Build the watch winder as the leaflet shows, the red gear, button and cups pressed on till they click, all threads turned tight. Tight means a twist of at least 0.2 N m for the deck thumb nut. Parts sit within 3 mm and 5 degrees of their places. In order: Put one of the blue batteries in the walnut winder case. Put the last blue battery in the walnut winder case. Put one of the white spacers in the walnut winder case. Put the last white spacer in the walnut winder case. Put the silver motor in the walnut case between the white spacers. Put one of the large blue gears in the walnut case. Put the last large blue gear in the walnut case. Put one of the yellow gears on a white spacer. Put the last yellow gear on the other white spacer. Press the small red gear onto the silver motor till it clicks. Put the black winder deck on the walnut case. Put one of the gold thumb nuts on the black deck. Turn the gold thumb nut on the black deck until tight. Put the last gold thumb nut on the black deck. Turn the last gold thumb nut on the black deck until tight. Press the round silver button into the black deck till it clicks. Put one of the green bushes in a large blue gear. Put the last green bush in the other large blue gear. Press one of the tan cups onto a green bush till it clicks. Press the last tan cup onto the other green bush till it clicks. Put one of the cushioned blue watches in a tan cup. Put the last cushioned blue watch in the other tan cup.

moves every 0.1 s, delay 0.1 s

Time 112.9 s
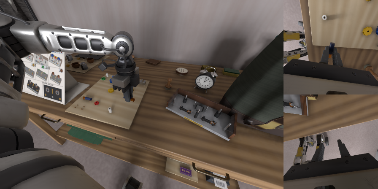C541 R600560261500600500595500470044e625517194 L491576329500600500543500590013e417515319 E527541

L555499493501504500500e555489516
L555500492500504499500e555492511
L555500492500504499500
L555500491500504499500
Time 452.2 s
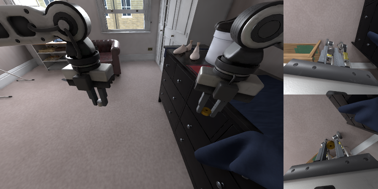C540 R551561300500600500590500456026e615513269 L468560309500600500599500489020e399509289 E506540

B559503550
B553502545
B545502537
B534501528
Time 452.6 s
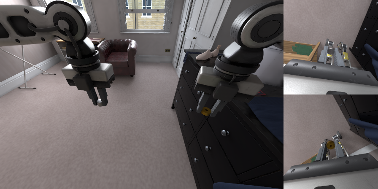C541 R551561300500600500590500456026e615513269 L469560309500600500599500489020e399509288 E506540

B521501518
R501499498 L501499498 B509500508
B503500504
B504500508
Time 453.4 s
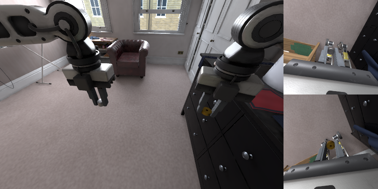C540 R551561300500600500590500456026e615513269 L469560309500600500599500489020e400509289 E506540

B524501543
B527501548
B530502554
B533502560
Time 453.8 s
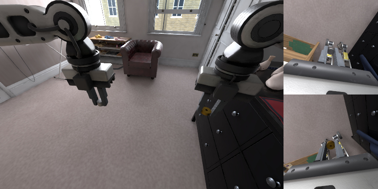C540 R551561300500600500590500456026e615513269 L469560309500600500599500489020e399509289 E506540

R499500501 L499500500 B536502564
B538502568
L500500500500499500500 B540503572
B541503576
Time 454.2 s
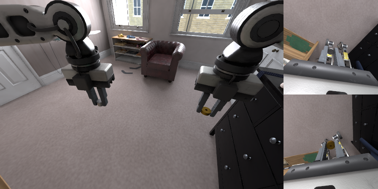C540 R550561300500600500590500456026e615513269 L468560309500600500599500489020e399509289 E506540

B543503579
B544503582
L499500500 B546504583
B546504584
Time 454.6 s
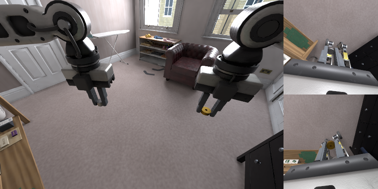C540 R550561300500600500590500456026e615513269 L468560309500600500600500490020e399509289 E506540

B547504585
B547503585
B546503585
B545504584
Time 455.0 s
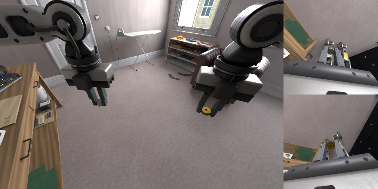C540 R551561300500600500590500456026e615513269 L468560309500600500600500490020e399509288 E506540

B545504582
B544503580
B543503578
B541503574
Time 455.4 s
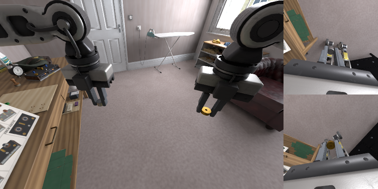C541 R551561300500600500590500456026e615513269 L468560309500600500600500490020e399509288 E506540

B539503570
B536502566
B534502562
L501500499 B531501557
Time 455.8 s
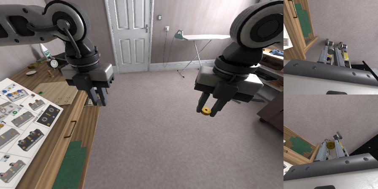C541 R551561300500600500590500456026e615513269 L468560309500600500600500490020e399509288 E506540

B528501552
B525501546
B522501540
L500500500 B518501533
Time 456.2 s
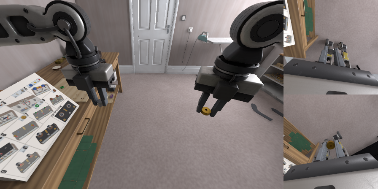C540 R551561300500600500590500456026e615513269 L469560309500600500600500490020e399509288 E506540

R501500499 B515500527
B511500520
B507500513
L501500500500501500500 B503500506
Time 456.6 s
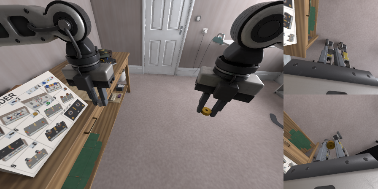C540 R551561300500600500590500456026e615513269 L469560309500600500600500490020e399509289 E506540

B503500502
B506500500
B511500499
B517500500
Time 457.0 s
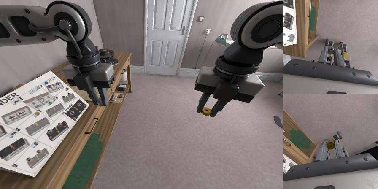C540 R551561300500600500590500456026e615513269 L469560309500600500599500489020e400509289 E506540

B523500500
B528500500
B532500500
B537500500
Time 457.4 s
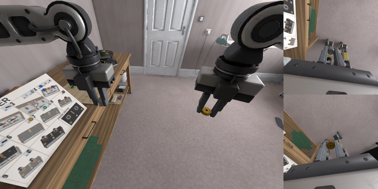C540 R551561300500600500590500456026e615513269 L469560309500600500599500489020e400509289 E506540

B542500500
L500500501 B547500500
B551500499
B554500499
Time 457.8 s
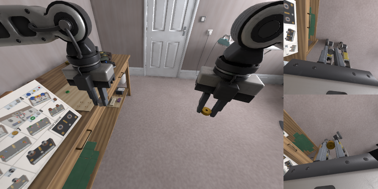C540 R551561300500600500590500456026e615513269 L469560309500600500599500489020e400509289 E506540

B558500500
B561500500
B564500500
B567500499
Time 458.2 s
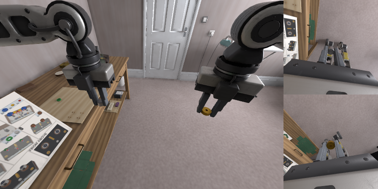C540 R551561300500600500590500456026e615513269 L469560309500600500599500489020e400509289 E506540

B570500499
B571500499
B573500500
B574500500
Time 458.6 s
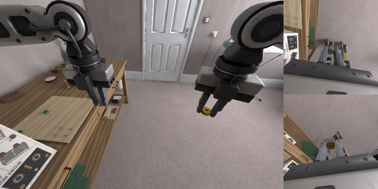C540 R551561300500600500590500456026e615513269 L469560309500600500599500489020e400509289 E506540

B575500500
B575500499
B575500499
B574500500
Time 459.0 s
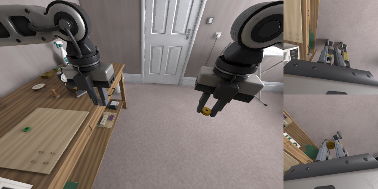C540 R551561300500600500590500456026e615513269 L469560309500600500599500489020e400509289 E506540

B573500500
B572500500
B571500499
B569500499
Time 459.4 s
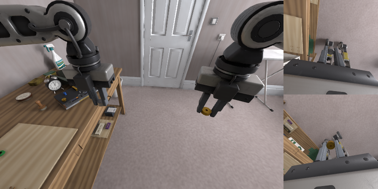C540 R551561300500600500590500456026e615513269 L469560309500600500599500489020e400509289 E506540

B567500499
B564500500
B561500500
B557500500
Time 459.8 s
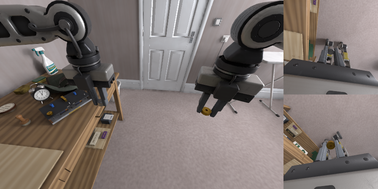C540 R551561300500600500590500456026e615513269 L469560309500600500599500489020e400509289 E506540

B553500500
B549500500
B546500499
B541500499
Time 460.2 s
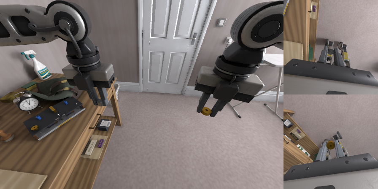C541 R551561300500600500590500456026e615513269 L469560309500600500599500489020e400509289 E506540

B536500500
B531500500
B527500500
B521500500
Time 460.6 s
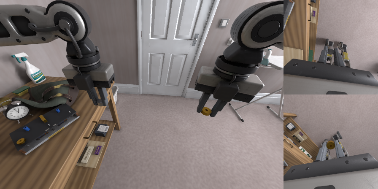C540 R551561300500600500590500456026e615513269 L469560309500600500599500489020e400509289 E506540

B516500500
B510500500
B505500500
B502500503
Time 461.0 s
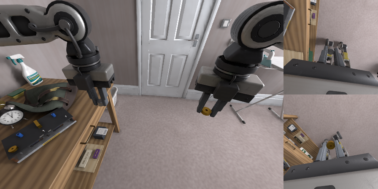C541 R551561300500600500590500456026e615513269 L469560309500600500599500489020e400509289 E506540

B502500510
B504500521
L499500500 B506500531
B508500540
